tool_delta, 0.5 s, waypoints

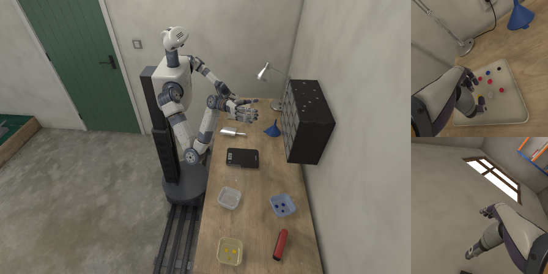R 187 572 791, 97 -16 -18, -21 -16 -96, 96, tips 15 -12 123, 21 106 124, 4 106 125, -13 107 122, -28 104 102. L 195 1114 1543, 4 100 0, -99 4 -12, 18, tips 17 -24 106, 17 -70 107, 6 -43 75, -10 -40 66, -21 -39 60. Base. Camera 1188, -3 68 73, 100 5 0

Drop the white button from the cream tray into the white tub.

R500500500 L497498576496500500501t500500500i499501500m500500500r500500500l500500500
